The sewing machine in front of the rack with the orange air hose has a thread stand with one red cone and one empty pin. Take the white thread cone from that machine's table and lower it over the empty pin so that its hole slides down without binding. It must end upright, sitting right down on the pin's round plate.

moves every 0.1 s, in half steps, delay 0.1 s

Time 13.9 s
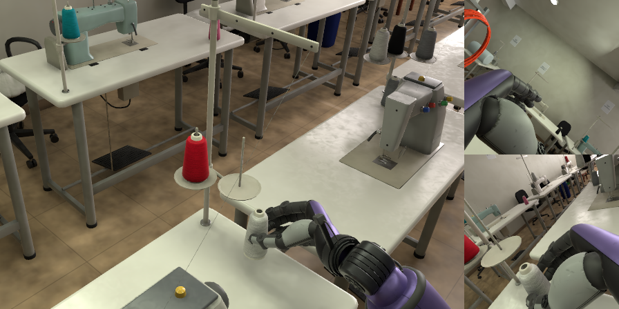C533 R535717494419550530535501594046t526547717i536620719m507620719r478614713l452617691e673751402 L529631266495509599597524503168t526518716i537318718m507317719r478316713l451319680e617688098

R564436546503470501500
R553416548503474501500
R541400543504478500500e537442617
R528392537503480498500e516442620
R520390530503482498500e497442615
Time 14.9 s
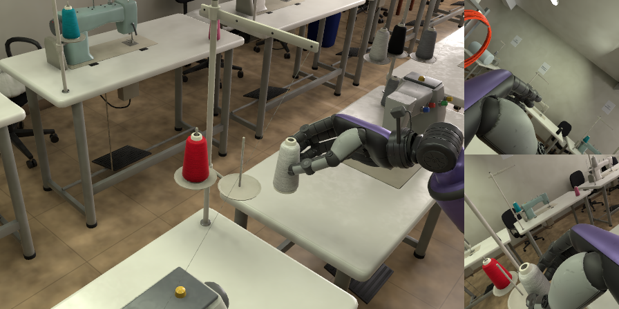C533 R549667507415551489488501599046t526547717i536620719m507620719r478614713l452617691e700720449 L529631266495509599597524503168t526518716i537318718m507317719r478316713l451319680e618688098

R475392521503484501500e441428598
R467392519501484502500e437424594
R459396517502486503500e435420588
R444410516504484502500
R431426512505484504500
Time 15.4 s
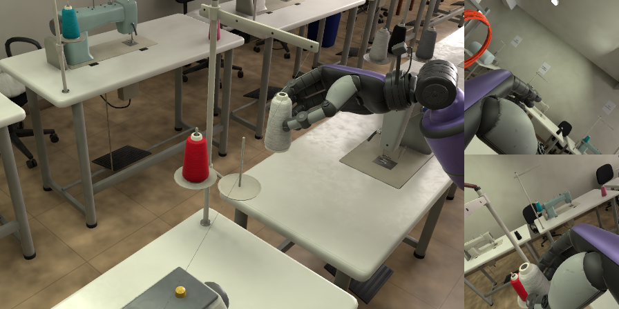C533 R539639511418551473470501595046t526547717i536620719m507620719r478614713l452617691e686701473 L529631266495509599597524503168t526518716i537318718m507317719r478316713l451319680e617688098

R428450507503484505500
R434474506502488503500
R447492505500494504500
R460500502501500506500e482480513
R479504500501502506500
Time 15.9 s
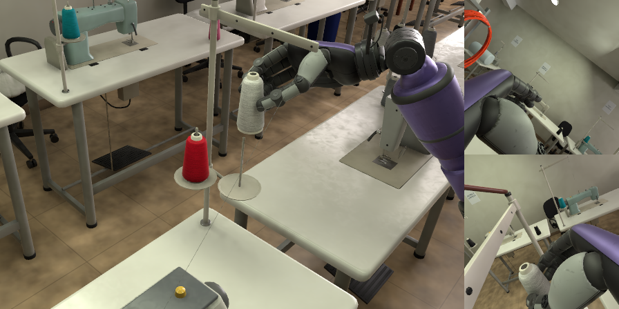C533 R522630511424551460454501589046t526547717i536620719m507620719r478614713l452617691e673687485 L529631266494509599597524503168t526518716i537318718m507317719r478316713l451319680e617688098

R496502500
hold
hold
R503502501
R503516501
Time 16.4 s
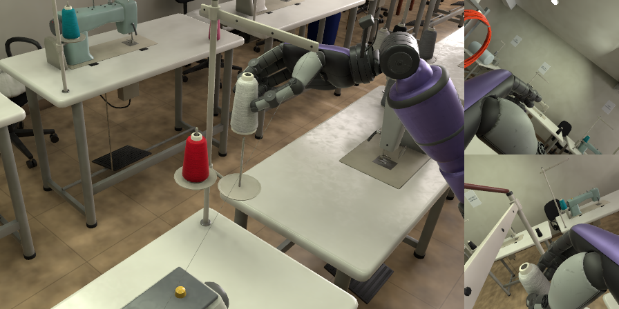C533 R520631512422550462455499589046t526547717i536620719m507620719r478614713l452617691e673687485 L529631266495509599597524503168t526518716i537318718m507317719r478316713l451319680e617688098

R504534500500500500500
R504554500
R504568500501500502500
R504578500e524530477
R504582500
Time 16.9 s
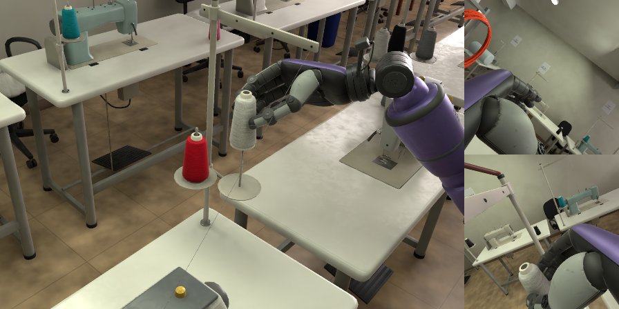C533 R520644512422550462456498590046t526547717i536620719m507620719r478614713l452617691e677694481 L529631266495509599597524503168t526518716i537318718m507317719r478316713l451319680e617688098

R506580499
R504572500
R504562500
R504556500
R504548500
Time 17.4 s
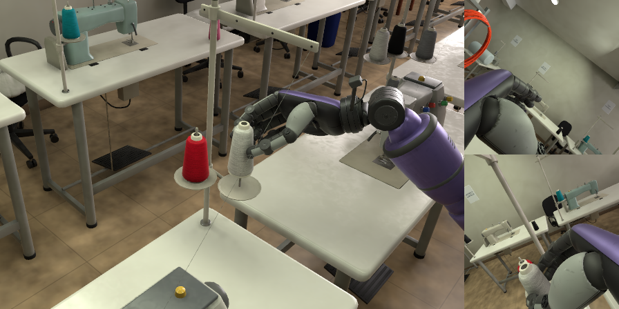C533 R520664511422550462455498589046t526547717i536620719m507620719r478614713l452617691e684704472 L529631266495509599597524503168t526518716i537318718m507317719r478316713l451319680e617688098

R503540501e500498500
R503532501e499496503
R504526500e492498502
R504518500e486500504
R503510501
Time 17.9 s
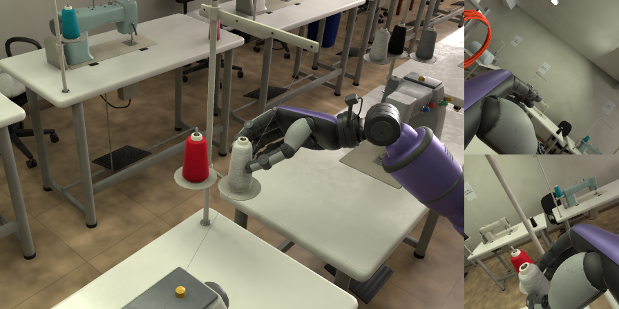C533 R520674511422550462455498589046t526547717i536620719m507620719r478614713l452617691e687708467 L529631266495509599597524503168t526518716i537318718m507317719r478316713l451319680e617688098

R503504501
hold
R503500501501500497500
Rt502530492i500480495m501489496
hold
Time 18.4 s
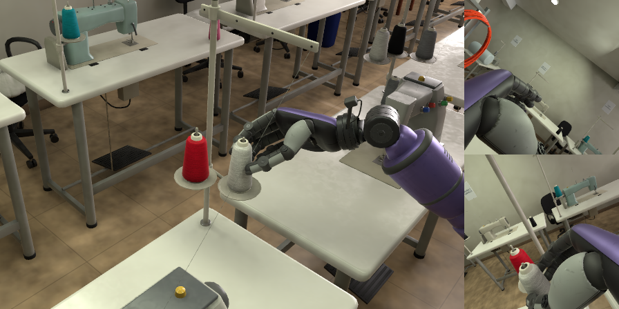C533 R520675511422550462455498590046t526547717i536620719m507620719r478614713l452617691e687709466 L529631266495509599597524503168t526518716i537318718m507317719r478316713l451319680e617688098

R503502501t501522495i499485497m501491498
Rt500508498i499495499m500497499
Rt500499500i499501500m499501500r500501500l500501500
Rt500498500i500502500m499502500r500503500l500503500
Rt500497500i500503500m500503500r500504500l500504500
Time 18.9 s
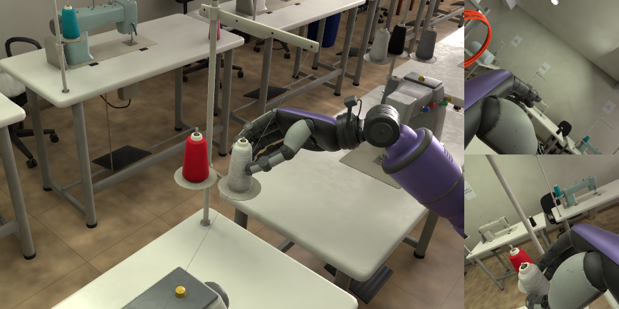C533 R520675511422551462455498590050t527545717i536622719m507621719r478614713l452618691e687709467 L529631266495509599597524503168t526518716i537318718m507317719r478316713l451319680e617688098

Rt499496500i500504500m500504500r500505500l500505500
Rt499486500i500512500m500512500r500516500l500517500
Rt500485500i500512500m500512500r500516500l500518500
Rt500489500i500508500r500515500
hold
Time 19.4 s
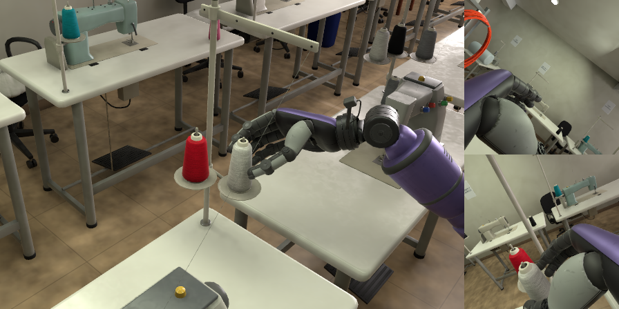C533 R520675511422551462456498590077t526531717i537634720m507634719r478632713l452637691e688709467 L529631266495509599597524503168t526518716i537318718m507317719r478316713l451319680e617688098

hold
hold
hold
R513496506
R524492514
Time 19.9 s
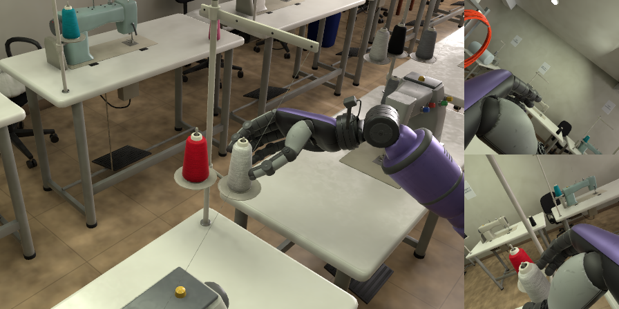C533 R520675511422551462455498590080t526529717i537635720m507635719r478636713l452639691e687709467 L529631266495509599597524503168t526518716i537318718m507317719r478316713l451319680e617688098

R538488522
R548486528
R562482536
R570478541
R570478541
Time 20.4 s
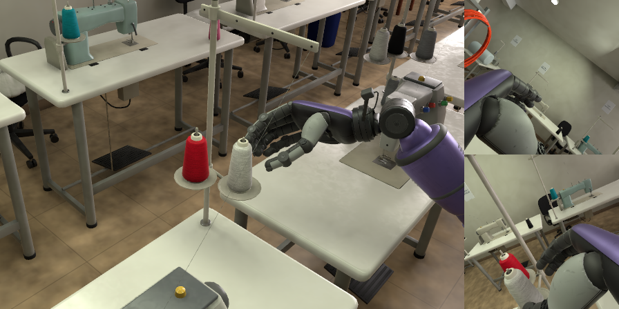C533 R532672519422551463456498590080t526529717i537635720m507635719r478636713l452639691e692709465 L529631266495509599597524503168t526518716i537318718m507317719r478316713l451319680e617688098

R561480538e510482510
R550484531
R538486522
R521492513
hold
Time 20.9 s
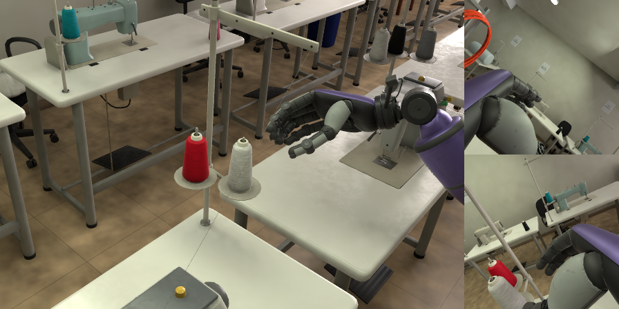C533 R546668527422550462456498590080t526529717i537635720m507635719r478636713l452639691e696707464 L529631266495509599597524503168t526518716i537318718m507317719r478316713l451319680e617688098

hold
hold
hold
hold
hold
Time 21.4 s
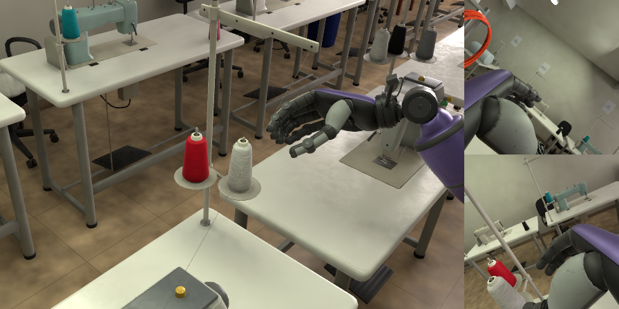C533 R546668527422551462456498590080t526529717i537635720m507635719r478636713l452639691e697707464 L529631266495509599597524503168t526518716i537318718m507317719r478316713l451319680e617688098

hold
hold
hold
hold
hold
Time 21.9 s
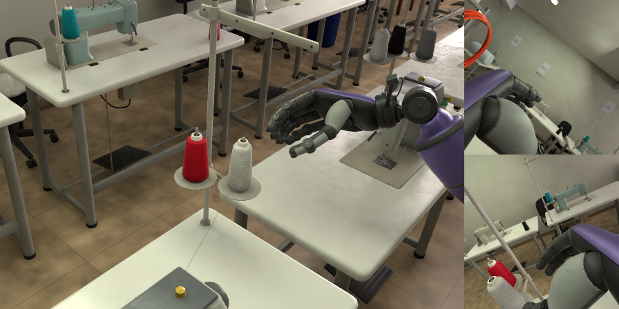C533 R546668527422551462455498590080t526529717i537635720m507635719r478636713l452639691e697707464 L529631266495509599597524503168t526518716i537318718m507317719r478316713l451319680e617688098

hold
hold
hold
hold
hold
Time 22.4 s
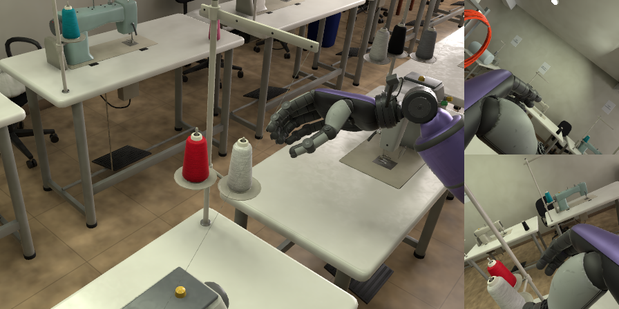C533 R546668527422551462455498590080t526529717i537635720m507635719r478636713l452639691e697707464 L529631266495509599597524503168t526518716i537318718m507317719r478316713l451319680e617688098

done
